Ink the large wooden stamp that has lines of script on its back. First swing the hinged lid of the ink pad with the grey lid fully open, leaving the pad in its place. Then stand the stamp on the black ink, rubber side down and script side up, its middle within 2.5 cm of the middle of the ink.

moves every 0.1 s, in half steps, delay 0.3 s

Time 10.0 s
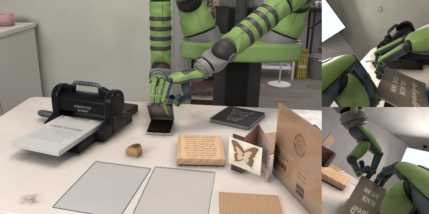C519 R496604548492569428492427432101t516484643i523599644m506600644e501492621 L505601534469594485585534540000t522452591i515459644m506466581e618513594

R505456538528500497500t500498500i500503500m500503500 L502496502
R508452559536500496500t500494499i500508500m500508500 L503492508
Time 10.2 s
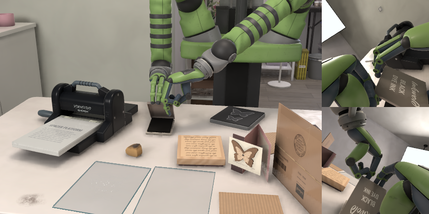C519 R496603548492570429492429430103t516483643i523601644m506601644e502489622 L505601534469594485585534540000t522452591i515459644m506466581e618513594

R514458577542500495500t500493499 L502486514
R518474590546500494500t500494499i500505500m500505500 L503478526
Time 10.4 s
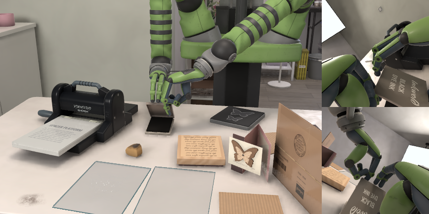C519 R496600550492574433492433426106t516482643i523602644m506603644e502482625 L505601534469594485585534540000t522452591i515459644m506466581e618513594

R518490600546500496500t500496499e513420563 L503470538
R518510604548500496500e513440551 L505466550
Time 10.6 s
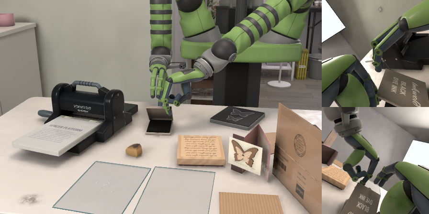C519 R497597556493581442491441420114t516478642i523607644m506607644e502473631 L505600535469594485585534540000t522452591i515459644m506466581e618512594

R522524604546500496500e513458536 L505466560
R521534594544500494500e510476521 L508474566
